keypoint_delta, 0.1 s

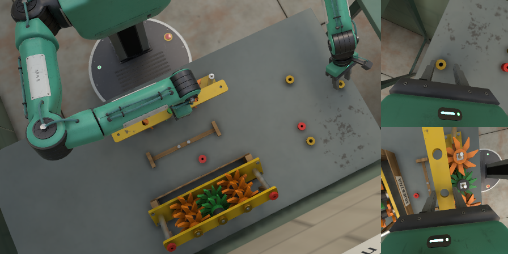R -49 1171 253, -22 97 -12, -43 1 90, 42. L 580 1312 393, 33 87 -38, -77 1 -64, 47. Base. Camera 1367, 1 99 17, 100 -1 0

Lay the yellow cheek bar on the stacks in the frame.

R482499539496500510504499492 L500500500 B500500500
